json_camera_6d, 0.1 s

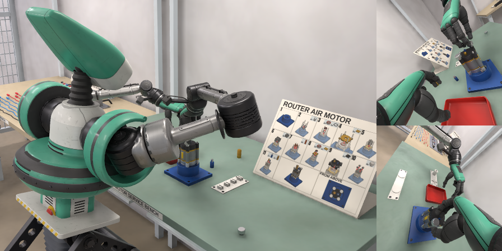R -4 44 1511, 1 94 33, -24 -32 92, 29, tips 15 25 125, 24 69 125, 7 68 125, -10 41 65, -21 39 60. L -26 15 1710, 31 93 21, -86 19 47, 68, tips 15 -5 125, 24 -88 125, 6 -88 125, -10 -40 66, -22 -39 60. Base. Camera 722, 1 -94 -34
{"right": {"position": [-0.004, 0.044, 1.511], "rotation": [-0.971, 0.087, -0.223, -0.239, -0.318, 0.917], "gripper": 0.029, "thumb": [0.015, 0.025, 0.125], "index": [0.024, 0.069, 0.125], "middle": [0.007, 0.068, 0.125], "ring": [-0.010, 0.041, 0.065], "little": [-0.021, 0.039, 0.060]}, "left": {"position": [-0.026, 0.015, 1.710], "rotation": [-0.400, 0.326, -0.857, -0.861, 0.188, 0.473], "gripper": 0.068, "thumb": [0.015, -0.005, 0.125], "index": [0.024, -0.088, 0.125], "middle": [0.006, -0.088, 0.125], "ring": [-0.010, -0.040, 0.066], "little": [-0.022, -0.039, 0.060]}, "base": [0.000, 0.000, 0.000]}

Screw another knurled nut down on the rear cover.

{"right": {"position": [-0.003, 0.045, 1.512], "rotation": [-0.810, 0.190, -0.555, -0.587, -0.270, 0.764], "gripper": 0.028, "thumb": [0.015, 0.025, 0.125], "index": [0.024, 0.069, 0.125], "middle": [0.006, 0.068, 0.125], "ring": [-0.010, 0.041, 0.065], "little": [-0.021, 0.039, 0.060]}, "left": {"position": [-0.026, 0.015, 1.710], "rotation": [-0.400, 0.325, -0.857, -0.861, 0.187, 0.473], "gripper": 0.068, "thumb": [0.015, -0.004, 0.125], "index": [0.024, -0.088, 0.125], "middle": [0.006, -0.088, 0.125], "ring": [-0.010, -0.040, 0.066], "little": [-0.021, -0.039, 0.060]}, "base": [0.000, 0.000, 0.000]}
